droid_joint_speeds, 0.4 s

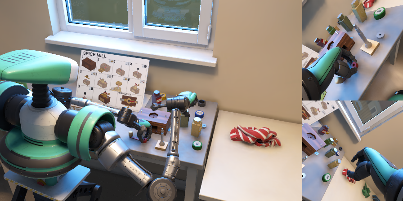R joints -26 60 55 132 65 -63 -4, 434 -421 253, 41 -20 -89, 89 29 34, 20, tips 15 22 124, 15 71 125, 7 43 74, -10 41 66, -22 39 60. L joints 72 -5 -91 86 31 -78 75, 415 -213 22, 0 0 -100, -94 34 0, 12, tips 14 -33 124, 25 -61 125, 6 -59 124, -9 -40 60, -21 -39 54. Torso joints 277. Base. Camera -641 -740 1064, 75 35 -57, 42 -91 0

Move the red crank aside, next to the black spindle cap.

[0.00, 0.00, 0.00, 0.00, 0.00, 0.00, 0.00, 0.80, 0.000, 0.000, 0.000, 0.000, 0.000, 0.000, 0.000, 0.000, 0.000, 0.000, 0.000, 0.000, 0.000, 0.000, 0.000, 0.02, 0.26, 0.06, 0.32, 0.01, -0.29, 0.10, 1.00, 0.003, -0.002, -0.002, 0.000, 0.000, 0.000, 0.000, 0.000, 0.000, -0.002, -0.002, -0.002, -0.001, -0.003, -0.003, 0.000, 0.000, 0.000, 0.000]
